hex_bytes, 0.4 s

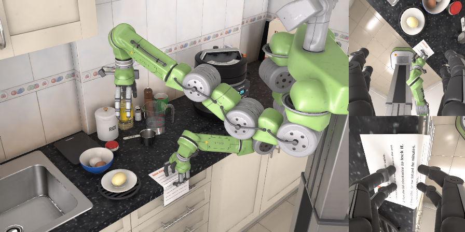R 7 1107 1325, -23 94 26, 63 35 -70, 37, tips 18 -26 146, 18 27 146, -18 27 147, -18 -27 147. L -167 685 1225, 0 100 0, 6 0 100, 126, tips 18 74 147, 18 -74 147, -18 -74 147, -18 74 147. Camera 2022, 0 51 86, 100 -1 0

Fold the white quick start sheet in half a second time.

7FE8107E19347FE7FDBE980081B8008007C77F78007C17F380084C7F3803802800800800800000800800800800800800800800800800800800
